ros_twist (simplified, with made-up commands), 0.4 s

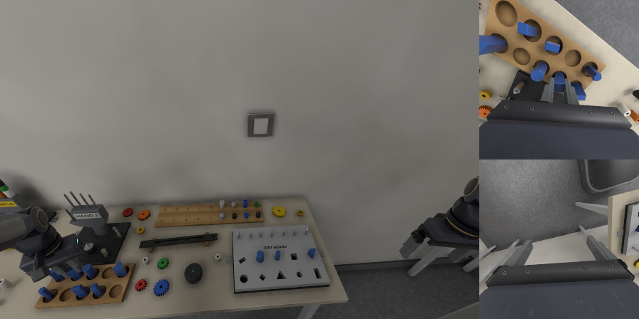R 268 -526 153, 0 0 -100, 19 98 0, 110. L 368 460 48, 0 0 -100, -43 90 0, 18. Base. Camera 58 -8 658, 79 -8 -60, -9 -100 0

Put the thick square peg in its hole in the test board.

right_twist: {linear: {x: 0.000, y: 0.000, z: 0.000}, angular: {x: 0.00, y: 0.00, z: 0.00}}
right_gripper: {position: 0.110}
left_twist: {linear: {x: 0.000, y: 0.001, z: 0.043}, angular: {x: 0.00, y: 0.00, z: 0.00}}
left_gripper: {position: 0.000}
cmd_vel: {linear: {x: 0.000, y: 0.000}, angular: {z: 0.000}}
